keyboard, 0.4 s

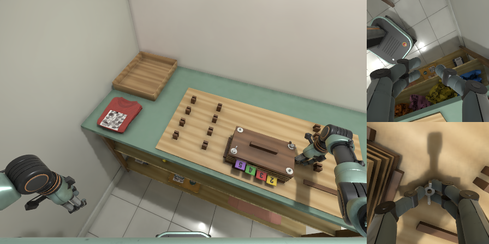R 550 795 339, 0 100 0, 99 0 13, 7, tips 0 -12 145, 12 11 147, -12 11 147. L -362 653 148, 0 100 0, -61 0 79, 23, tips 0 21 146, 12 -19 147, -12 -20 147. Base. Head 0 54. Camera 1641, 0 81 58, 100 0 0

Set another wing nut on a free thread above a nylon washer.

R> r11 x7 thumb 0 -4 2 index 0 2 1 middle 0 2 1
